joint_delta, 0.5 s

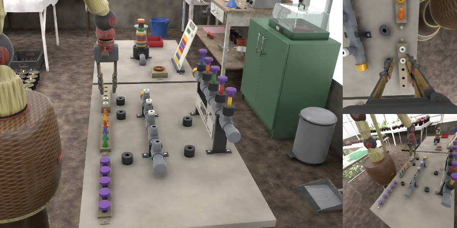R joints -46 4 36 110 0 30 -50, 337 314 90, 0 -1 -100, -100 -10 0, 34. Torso joints 249. Camera 505 -1079 697, 6 89 -46, 100 -5 4

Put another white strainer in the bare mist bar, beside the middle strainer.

R477518510491505482519500
